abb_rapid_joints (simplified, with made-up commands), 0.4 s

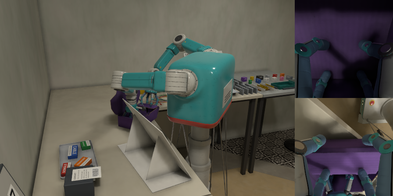R joints 95 57 -118 108 -71 31 99, 421 -188 896, 0 35 -94, -68 69 25, 79, tips 0 -46 123, 46 0 123, 0 47 124, -46 0 124. L joints 86 13 -99 72 92 -63 30, 445 -6 835, 1 0 -100, -70 72 -1, 70, tips 0 40 123, 39 0 123, 0 -44 123, -43 0 123. Torso joints 488. Base. Camera -364 1275 1538, 45 -83 -34, -88 -47 -1
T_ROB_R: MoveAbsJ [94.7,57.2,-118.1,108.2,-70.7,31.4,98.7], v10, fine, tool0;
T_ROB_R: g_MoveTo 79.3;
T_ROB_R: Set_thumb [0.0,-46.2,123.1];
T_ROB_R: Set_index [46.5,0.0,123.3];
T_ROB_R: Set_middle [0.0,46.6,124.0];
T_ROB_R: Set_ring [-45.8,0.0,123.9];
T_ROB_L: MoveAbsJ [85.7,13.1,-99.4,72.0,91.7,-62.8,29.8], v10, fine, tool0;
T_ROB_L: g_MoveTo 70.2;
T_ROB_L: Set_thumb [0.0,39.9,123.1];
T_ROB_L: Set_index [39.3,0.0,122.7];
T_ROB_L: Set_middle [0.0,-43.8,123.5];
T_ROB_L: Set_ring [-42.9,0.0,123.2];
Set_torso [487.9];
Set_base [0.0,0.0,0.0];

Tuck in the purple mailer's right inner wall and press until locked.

T_ROB_R: MoveAbsJ [91.7,56.7,-115.3,107.3,-68.4,28.6,96.0], v60, fine, tool0;
T_ROB_R: g_MoveTo 78.6;
T_ROB_R: Set_thumb [0.0,-46.0,123.1];
T_ROB_R: Set_index [46.4,0.0,123.4];
T_ROB_R: Set_middle [0.0,46.6,123.1];
T_ROB_R: Set_ring [-45.9,0.0,123.3];
T_ROB_L: MoveAbsJ [84.2,12.1,-99.9,70.6,91.8,-62.1,29.1], v20, fine, tool0;
T_ROB_L: g_MoveTo 58.7;
T_ROB_L: Set_thumb [0.0,39.7,123.0];
T_ROB_L: Set_index [40.3,0.0,124.1];
T_ROB_L: Set_middle [0.0,-33.1,123.0];
T_ROB_L: Set_ring [-30.4,0.0,122.8];
